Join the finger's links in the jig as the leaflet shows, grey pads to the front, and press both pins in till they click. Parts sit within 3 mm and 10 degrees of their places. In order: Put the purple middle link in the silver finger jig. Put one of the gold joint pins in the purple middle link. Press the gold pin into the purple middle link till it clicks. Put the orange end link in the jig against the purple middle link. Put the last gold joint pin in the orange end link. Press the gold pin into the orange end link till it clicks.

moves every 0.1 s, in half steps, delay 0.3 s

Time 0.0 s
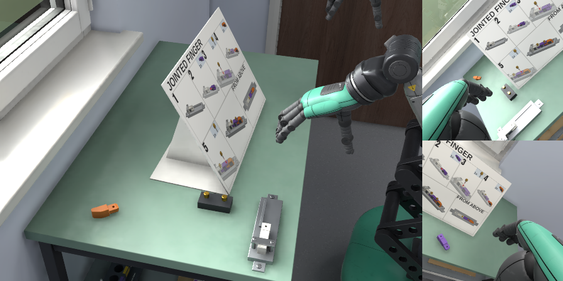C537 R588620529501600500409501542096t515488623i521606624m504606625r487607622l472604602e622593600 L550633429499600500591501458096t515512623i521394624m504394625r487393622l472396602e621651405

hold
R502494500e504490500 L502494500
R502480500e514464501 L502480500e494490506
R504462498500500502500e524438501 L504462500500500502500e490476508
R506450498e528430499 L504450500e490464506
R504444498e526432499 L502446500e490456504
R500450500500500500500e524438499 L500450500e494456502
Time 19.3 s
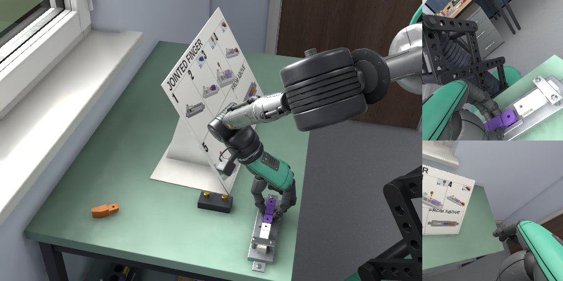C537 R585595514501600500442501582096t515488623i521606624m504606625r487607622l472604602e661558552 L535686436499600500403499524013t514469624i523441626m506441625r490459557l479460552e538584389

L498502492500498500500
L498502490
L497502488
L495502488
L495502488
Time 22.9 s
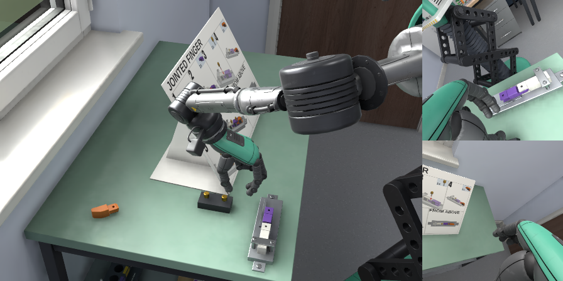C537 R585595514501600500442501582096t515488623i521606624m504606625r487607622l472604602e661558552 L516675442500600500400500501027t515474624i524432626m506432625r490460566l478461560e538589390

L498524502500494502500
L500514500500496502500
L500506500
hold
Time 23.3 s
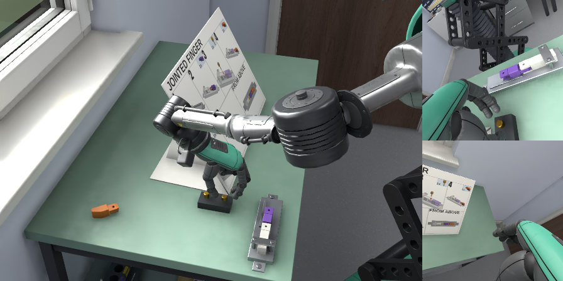C537 R585595514501600500442501582096t515488623i521606624m504606625r487607622l472604602e661558552 L510683446501600500401501489027t515474624i524432626m506432625r490460566l478461560e538602394

hold
L500498498
hold
L500498498
hold
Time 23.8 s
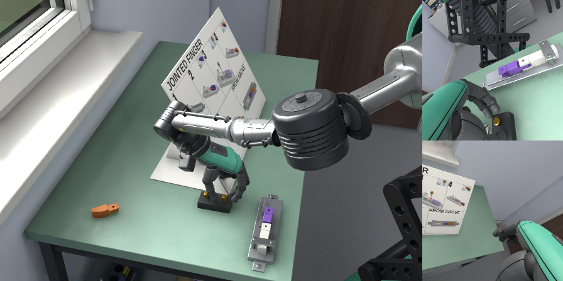C537 R585595514501600500442501582096t515488623i521606624m504606625r487607622l472604602e661558552 L510685446500600500401500487027t515474624i524432626m506432625r490460566l478461560e538603394

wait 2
Lt500495500i500506500m500505500
hold
Lt500495500i500506500
Lt500496500i500506500m500505500
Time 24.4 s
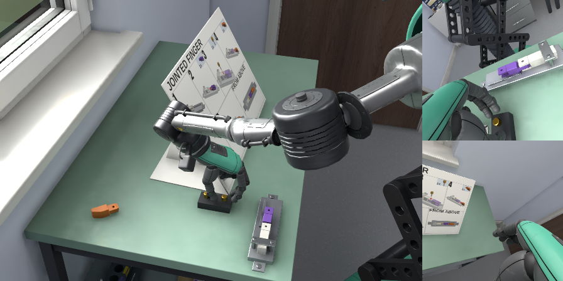C537 R585595514501600500442501582096t515488623i521606624m504606625r487607622l472604602e661558552 L510685446500600500401500487027t515474624i524432626m506432625r490460566l478461560e538603394

Lt500496500i500506500m500505500
Lt500496500i500506500m500505500
Lt500496500i500506500m500505500
Lt500495500i500506500m500505500
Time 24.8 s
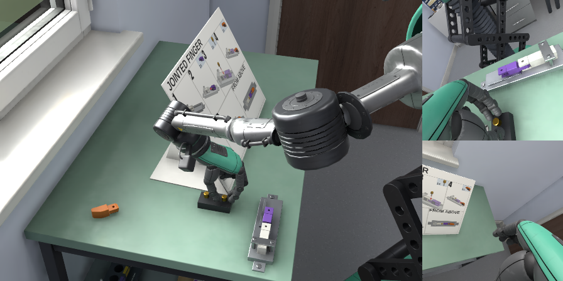C537 R585595514501600500442501582096t515488623i521606624m504606625r487607622l472604602e661558552 L510685446500600500401500487016t515469624i524439626m506438625r490460566l478461560e538603394

Lt500501500i500501499m500505500
Lt500501500m500505500
Lt501494498i499506498m500501499
Lt501487496i499507498m500501498r500499498l501499498
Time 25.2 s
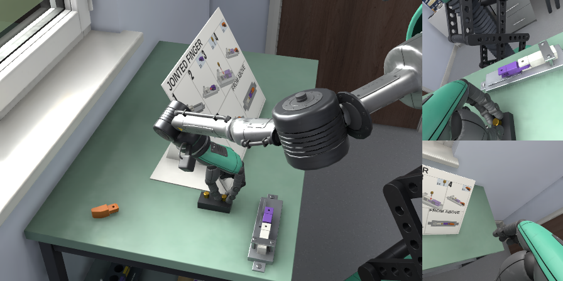C537 R585595514501600500442501582096t515488623i521606624m504606625r487607622l472604602e661558552 L510685446500600500401500487006t515465625i524445627m506444625r490460566l478461560e538603394

Lt501487496i499508498m500501498r500500497
Lt501489497i498507498m500503498l501499497
L500496500r500500497
L500492500m500504498r500500497l500500498
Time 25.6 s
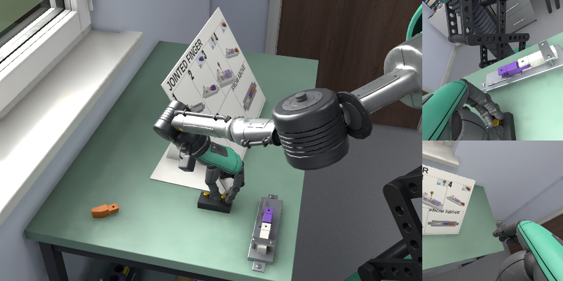C537 R585595514501600500442501582096t515488623i521606624m504606625r487607622l472604602e661558552 L510685446500600500401500487004t515465624i525446626m506446625r490460566l479461559e538603394

L500484500r500500497l500500498
L500476500
L502468498500498500500t502491497r500500497l500499498
L506456492498496500500
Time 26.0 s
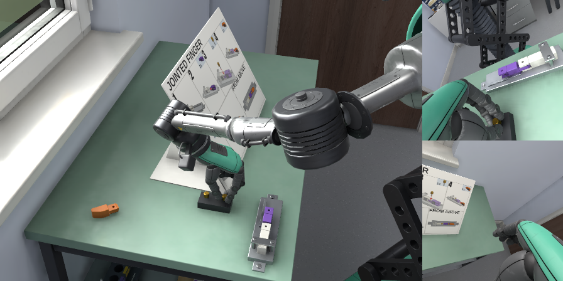C537 R585595514501600500442501582096t515488623i521606624m504606625r487607622l472604602e661558552 L510684446500600500401500487003t514463624i525446626m506446625r490460562l479460556e538602394

L521454477500492498500r500499497l500499498
L544458454500486498500
L559472437500482500500t502489497i498508497l500499498
L565484429500480500500t503488497m499505498r500499499
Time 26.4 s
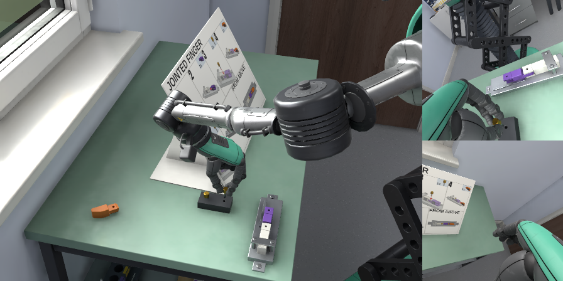C537 R585595514501600500442501582096t515488623i521606624m504606625r487607622l472604602e661558552 L511677445500600500401499486003t514463624i525446626m506446625r490460559l479459554e538596392

L561498431502482498500t503487496i497509497
L551510442500484498500r499499499l500500499e527460481
L536518460500488498500t503489496m500504498r499499499e519488479
L519520481500492498500t502491497i498508497m500503499
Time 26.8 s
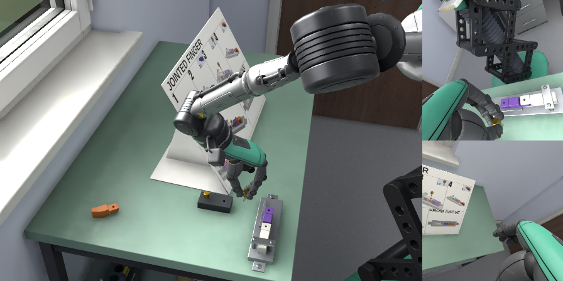C537 R585595514501600500442501582096t515488623i521606624m504606625r487607622l472604602e661558552 L522671433499600499403499475002t514463624i525447626m506446625r490459557l478458552e541567390

L508514492r500499499
Lm500502499
hold
L500500500
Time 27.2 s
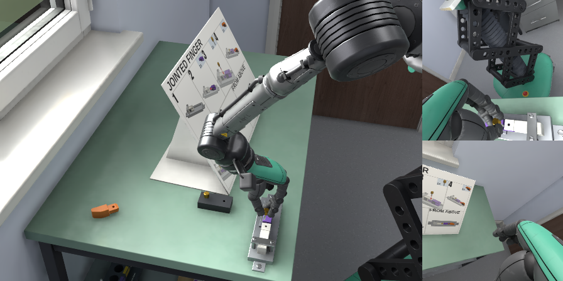C537 R585595514501600500442501582096t515488623i521606624m504606625r487607622l472604602e661558552 L530674424500600500406500466002t515463624i524446627m506447625r490458556l478458551e545562387

hold
L502502500
L504506500
L504510500
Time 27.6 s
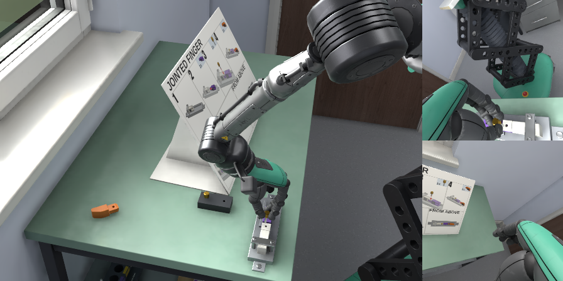C537 R585595514501600500442501582096t515488623i521606624m504606625r487607622l472604602e661558552 L530675424500600500406500465002t515463624i525446626m506446625r490457556l478458551e545563387

L502510500t503490497i497508497m500503499
L500508500
L500508500t503489497
L500508500i498509496m500503498
